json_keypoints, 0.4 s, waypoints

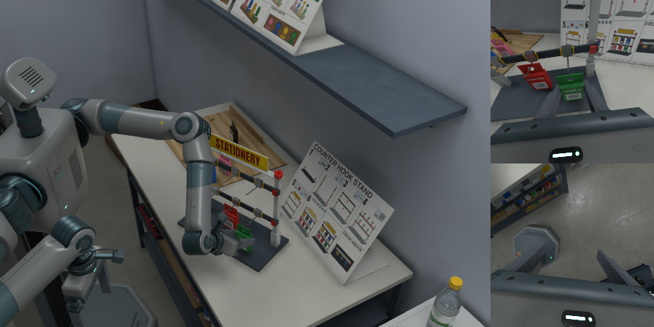R 354 -409 1014, 0 0 -100, 0 -100 0, 128. L 653 46 843, 42 70 -58, 86 -51 0, 55. Base. Camera 800 -1083 1999, -10 80 -60, 99 12 0
{"right": {"points": [353.8, -409.3, 1133.6, 353.6, -335.2, 1013.6, 353.5, -483.2, 1013.5]}, "left": {"points": [602.4, -37.9, 912.2, 685.1, 26.9, 843.1, 620.6, 65.4, 842.8]}, "base": [0.0, 0.0, 0.000]}

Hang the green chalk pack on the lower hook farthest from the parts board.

{"right": {"points": [353.5, -409.1, 1133.6, 353.4, -335.2, 1013.6, 353.3, -483.2, 1013.7]}, "left": {"points": [607.8, -29.7, 925.7, 689.6, 36.3, 857.1, 626.8, 73.8, 857.3]}}
